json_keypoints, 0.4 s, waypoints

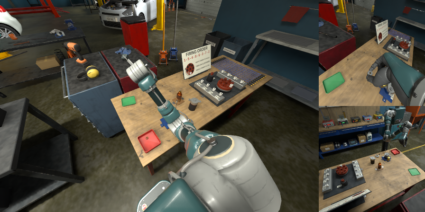R 576 -304 1144, 42 7 -91, 18 -98 0, 5, tips 16 32 124, 16 59 125, 7 45 63, -10 43 56, -22 42 51. Base. Head -38 50. Camera 114 -53 1553, 50 -39 -77, -62 -79 0
{"arm": {"points": [526.0, -313.2, 1252.4, 573.7, -292.1, 1143.6, 578.1, -316.6, 1143.7], "thumb": [15.8, 32.3, 124.2], "index": [16.0, 59.1, 125.2], "middle": [6.7, 45.4, 62.8], "ring": [-10.2, 42.8, 56.5], "little": [-22.0, 42.0, 51.2]}, "base": [0.0, 0.0, 0.000], "head": [-0.664, 0.874]}

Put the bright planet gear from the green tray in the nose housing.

{"arm": {"points": [384.7, -352.8, 1220.8, 434.4, -341.1, 1111.7, 435.6, -361.1, 1111.9], "thumb": [16.8, 42.7, 121.2], "index": [17.7, 49.2, 121.9], "middle": [6.6, 44.9, 63.0], "ring": [-10.3, 42.9, 56.6], "little": [-21.8, 41.5, 51.5]}, "base": [0.1, -0.2, 0.000], "head": [-0.661, 0.873]}
